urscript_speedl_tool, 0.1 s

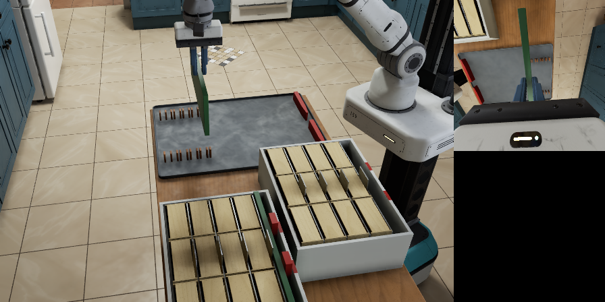R -70 573 1070, -1 100 0, -99 -1 -16, 12. Base. Camera 876, 0 62 79, 100 0 0

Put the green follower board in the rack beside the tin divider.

speedl(in_tool([0.163, -0.193, -0.010, 0.00, 0.00, 0.00]), a=5)
rq_move(239)
set_base([0.000, 0.000, 0.00])
